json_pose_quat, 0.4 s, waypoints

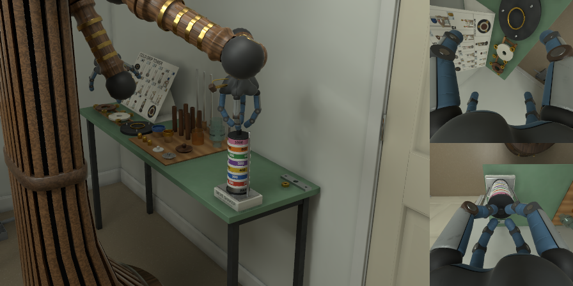R 477 -289 299, 3 2 -100, 70 72 3, 30, tips 0 -25 179, 25 0 179, 0 25 179, -24 0 179. L 395 581 246, 39 42 -82, -23 -82 -53, 195, tips 0 110 179, 110 0 179, 0 -110 179, -110 0 179. Base. Camera -574 -1757 951, 50 78 -37, 84 -54 0
{"right": {"position": [0.477, -0.289, 0.299], "rotation": [0.009, 0.377, 0.926, 0.014], "gripper": 0.030, "thumb": [0.000, -0.025, 0.179], "index": [0.025, 0.000, 0.179], "middle": [0.000, 0.025, 0.179], "ring": [-0.024, 0.000, 0.179]}, "left": {"position": [0.395, 0.581, 0.246], "rotation": [0.253, -0.939, 0.166, -0.162], "gripper": 0.195, "thumb": [0.000, 0.110, 0.179], "index": [0.110, 0.000, 0.179], "middle": [0.000, -0.110, 0.179], "ring": [-0.110, 0.000, 0.179]}, "base": [0.000, 0.000, 0.000]}

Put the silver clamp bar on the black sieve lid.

{"right": {"position": [0.517, -0.287, 0.325], "rotation": [0.008, 0.377, 0.926, 0.014], "gripper": 0.044, "thumb": [0.000, -0.033, 0.179], "index": [0.033, 0.000, 0.179], "middle": [0.000, 0.034, 0.179], "ring": [-0.033, 0.000, 0.179]}}
